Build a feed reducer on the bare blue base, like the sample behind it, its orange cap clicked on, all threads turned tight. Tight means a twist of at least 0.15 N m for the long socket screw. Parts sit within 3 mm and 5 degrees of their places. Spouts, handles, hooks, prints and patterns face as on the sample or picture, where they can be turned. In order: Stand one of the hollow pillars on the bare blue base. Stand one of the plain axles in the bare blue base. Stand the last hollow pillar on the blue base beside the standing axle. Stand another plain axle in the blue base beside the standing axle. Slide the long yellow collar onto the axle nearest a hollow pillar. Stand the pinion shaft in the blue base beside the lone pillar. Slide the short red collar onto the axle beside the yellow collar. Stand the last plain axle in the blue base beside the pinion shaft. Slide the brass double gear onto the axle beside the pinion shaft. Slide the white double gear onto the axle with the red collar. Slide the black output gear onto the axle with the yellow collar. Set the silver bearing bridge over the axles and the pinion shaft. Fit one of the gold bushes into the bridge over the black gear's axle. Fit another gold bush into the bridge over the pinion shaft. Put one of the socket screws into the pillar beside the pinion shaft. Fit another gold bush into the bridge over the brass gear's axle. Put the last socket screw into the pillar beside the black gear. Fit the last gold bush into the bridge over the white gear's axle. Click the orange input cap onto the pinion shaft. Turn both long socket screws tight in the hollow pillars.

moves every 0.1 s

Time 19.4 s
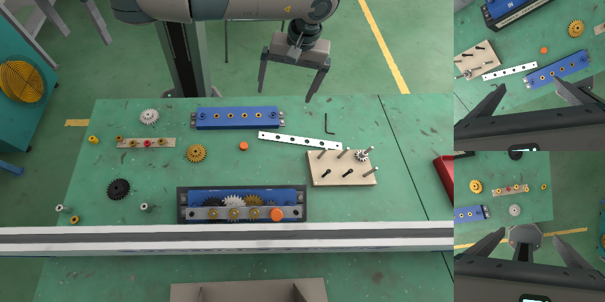C564 R394606396500600500404500528128e313551413 L536628360500600500404500528128e452559367

R499499502 L499499501
B501503504
B502513513
L501499501 B504526526
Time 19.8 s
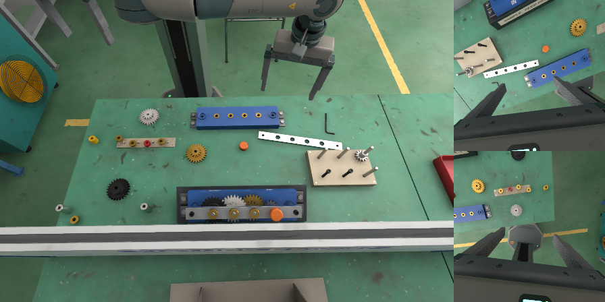C564 R398606394501600500403501526128e315551411 L541627362501600500403501526128e456559367

B505539538
R509500498 B507549549
B507557558
B508562564
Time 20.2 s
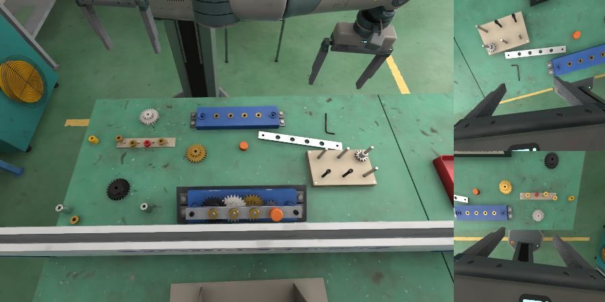C564 R436606383500600501401500511128e347551389 L582628372500600500401500511128e492559365

B507565566
B507564565
B507561562
B507555557
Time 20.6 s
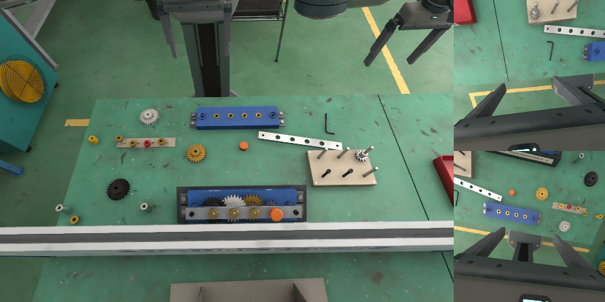C564 R483606378499600500400499493128e394551367 L628628394500600500400500493128e541559370

B506547548
B505536537
B503523524
B502510512
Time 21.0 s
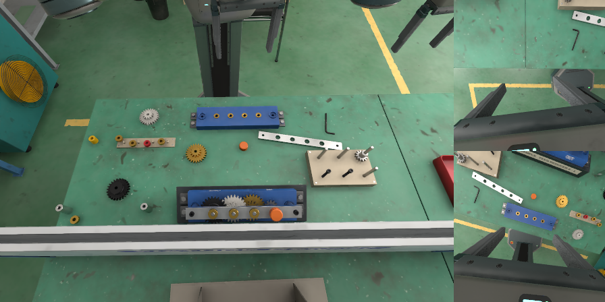C564 R507606379499600500401499483128e424551359 L651629409499600500401499483128e569559378

hold
hold
hold
hold
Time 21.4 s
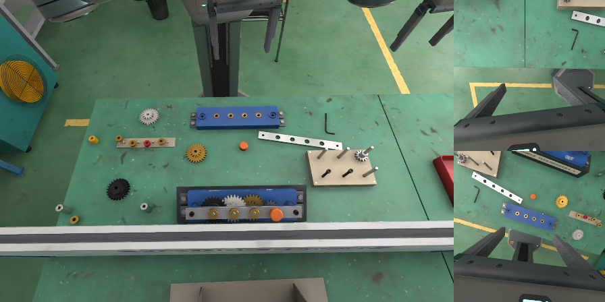C564 R505606378500600500401500483128e425551358 L649628409500600500401500483128e570559378

hold
hold
hold
hold
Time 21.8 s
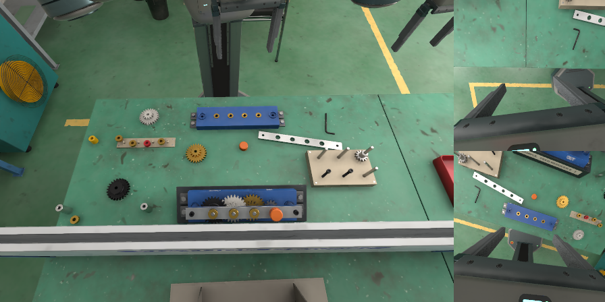C564 R507606379500600500401500483128e426551358 L650628409500600500401500483128e571559378

hold
hold
hold
R493504494 L495501492
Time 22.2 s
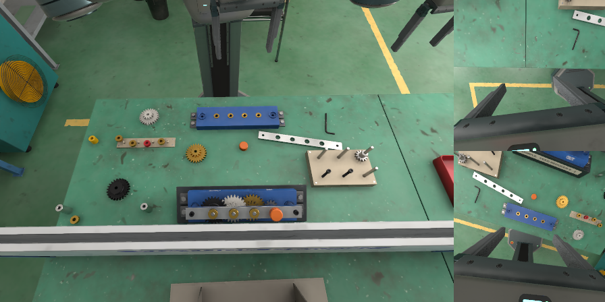C564 R507606378500600500401500483128e426551358 L650628409500600500401500483128e571559378

R485509486500501500460 L490504482500499500460
R474516474500502500460 L483507466500499500460
R465522465500502500460 L478510455500499500460
R460526459500502500460 L474512446500499500460
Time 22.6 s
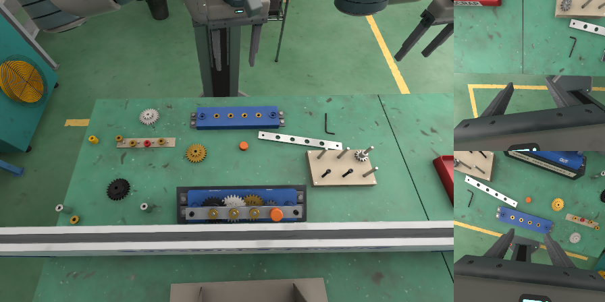C564 R499612370500600500401500485064e418556357 L645631398500600500402500482072e565562376

R457529456500502500460 L472513441500498500460
R457530454499503500488e455528504 L472514439500498500468
R456530454499503500500e457527506 L472515439499498500500
R456530453e459524508 L472515439
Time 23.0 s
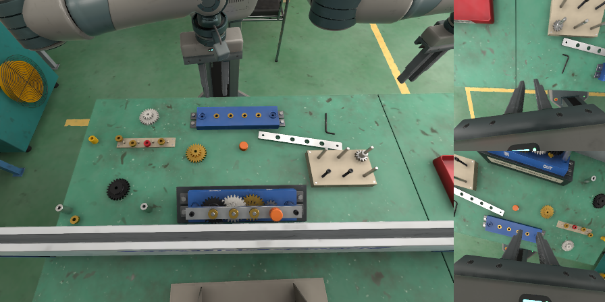C564 R487621356500600501401500487037e403565358 L638635380500600501402500480025e553568374

R456530454499502500500 L471515439499498500500
R456530453499502500500 L471514438
R456530453499503500500 L472514438499498500500
R456531453499503500500 L472515439
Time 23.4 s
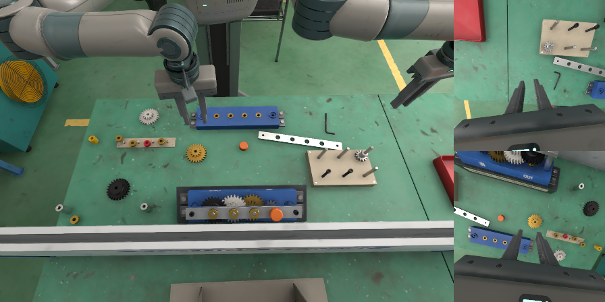C564 R471632338500600501400500490037e391573361 L628641357500600501403500478025e545573374

R457530453499503500500 L473515438499498500500e490511500
R457530454499503501500 L473515439
R457530454499503501500 L473515439499498500500
R457530453 L473516439499498500500
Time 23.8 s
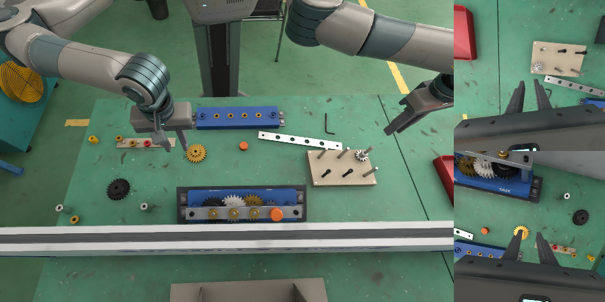C564 R457643322500600501400500493037e384580363 L619646336500600501403500476025e543577373

R457530453499502500500 L474516440
R457530453499503500500 L476516445
R457530454 L480516454499499500500
R458530454499503500500 L486515468
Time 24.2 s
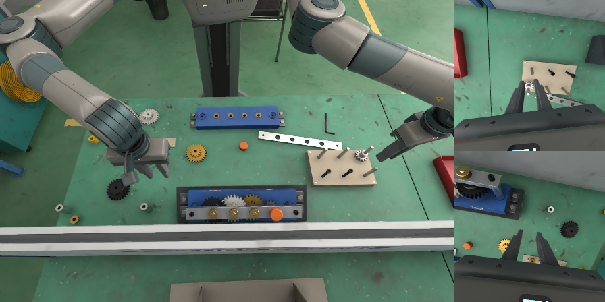C564 R443653306500600501400500496037e381585364 L611652318500600501403500474025e546581373

R459531455 L492513481498499500500
R463529459499502501500 L497509492
R469527466499502501500
R479522476 L501501500
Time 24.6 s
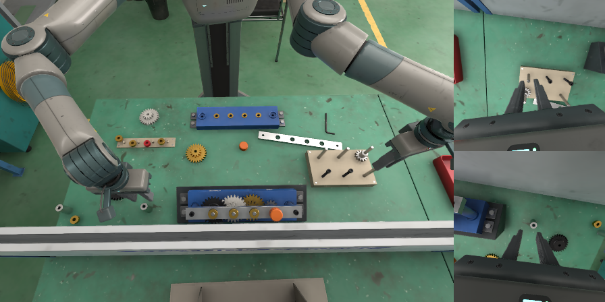C564 R431663292500600501400500499037e384590363 L609655314500600500404500474025e547583373

R488518486
R495511494
R499504498
hold
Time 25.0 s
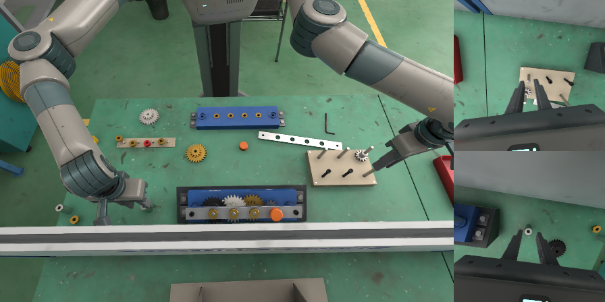C564 R429667289500600500400500499037e385593363 L610655314500600500404500474025e547583373

hold
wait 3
R502497502 L501498502
R502497503
L502498503
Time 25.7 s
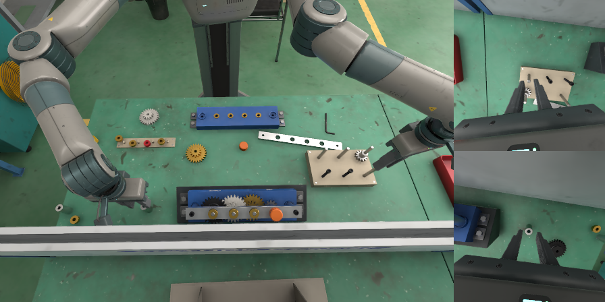C564 R429667289500600500400500499037e385593363 L610655314500600500404500474025e547583373

hold
L501499502
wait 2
L500493508
L501486517
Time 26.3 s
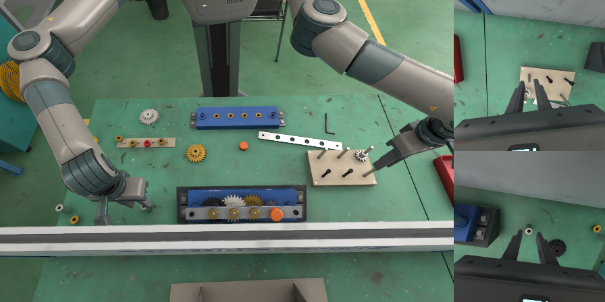C564 R429667289500600500400500499037e385593363 L610654314500600500404500474025e547583373

L501475528
L500467537
L500461544
L500459547501500500500
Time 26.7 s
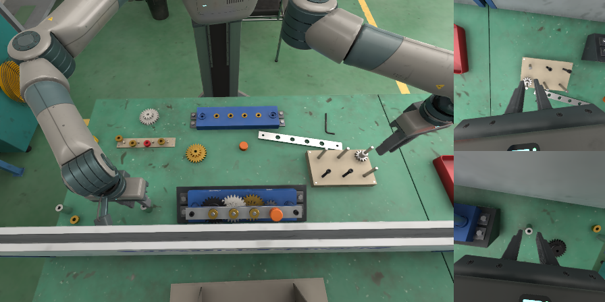C564 R429667289500600500400500499037e385593363 L610647323500600499404500474025e539577374

L501462545
L501466539
L501474530
L501481522
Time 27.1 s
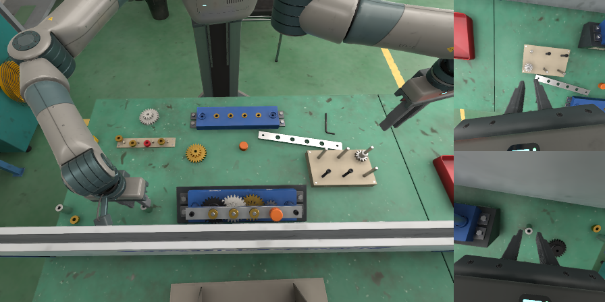C564 R429667289500600500400500499037e385593363 L610634337500600499404500474025e533571375

L501489513
hold
hold
R501498501
